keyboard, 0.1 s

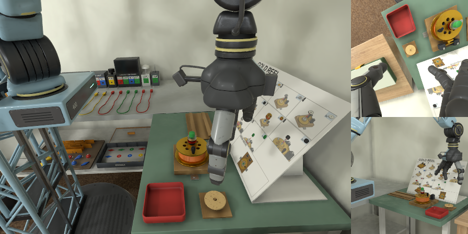R 90 233 295, 1 100 -1, 41 0 91, 107, tips 0 -70 176, 30 125 157, 0 60 178, -30 125 157. Camera 420, -2 47 88, 100 4 0

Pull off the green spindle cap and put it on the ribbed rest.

> a1 w4 e4 x18 thumb 0 3 0 middle 0 -4 0
